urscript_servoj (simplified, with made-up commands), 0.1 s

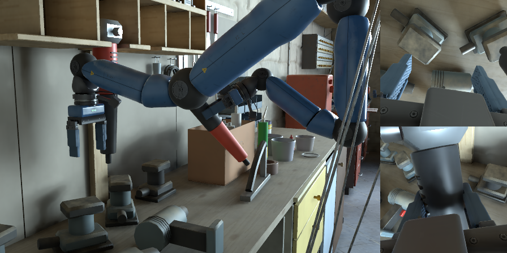R joints 7 -10 134 39 -77 -32, 492 -131 329, 69 53 -50, 58 -82 -7, 54. L joints 0 46 60 0 -106 0, 684 215 258, 0 0 -100, 0 -100 0, 94. Torso joints 792. Camera -49 1017 475, 46 -88 -15, -89 -46 0
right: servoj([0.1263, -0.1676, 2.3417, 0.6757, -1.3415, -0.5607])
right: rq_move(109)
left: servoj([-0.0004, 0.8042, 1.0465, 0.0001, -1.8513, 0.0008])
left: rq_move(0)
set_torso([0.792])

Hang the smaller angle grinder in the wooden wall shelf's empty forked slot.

right: servoj([0.1792, -0.1265, 2.3365, 0.8696, -1.3411, -0.6323])
right: rq_move(136)
left: servoj([0.0006, 0.7967, 1.0621, 0.0007, -1.8574, -0.0001])
